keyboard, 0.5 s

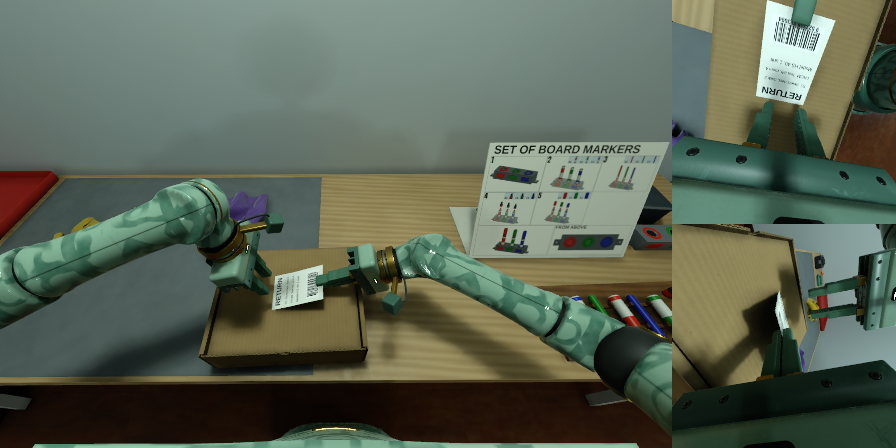R -26 487 257, -92 38 -4, -38 -93 -1, 0. L -140 469 249, 26 97 1, 4 -1 -100, 28. Base. Head 0 50. Camera 624, 0 77 64, 100 0 0

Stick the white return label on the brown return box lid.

R> d5 f19 x1 L> d19 f39 w1
